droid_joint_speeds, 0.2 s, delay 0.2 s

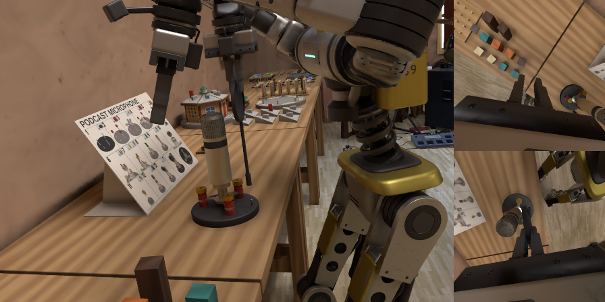R joints 128 15 -94 110 -53 85 22, 289 4 1127, -1 -2 -100, -94 35 0, 7. L joints 123 67 -97 107 -84 94 -140, 445 320 1148, 34 1 -94, 0 -100 0, 21. Torso joints 420. Base. Camera 393 945 1256, -6 -96 -28, -99 10 -13

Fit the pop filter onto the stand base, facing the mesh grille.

[-0.01, 0.00, -0.01, 0.01, -0.02, -0.02, 0.01, 1.00, 0.00, 0.00, 0.00, 0.00, 0.00, 0.00, 0.00, 0.81, 0.000, 0.000, 0.000, 0.00]
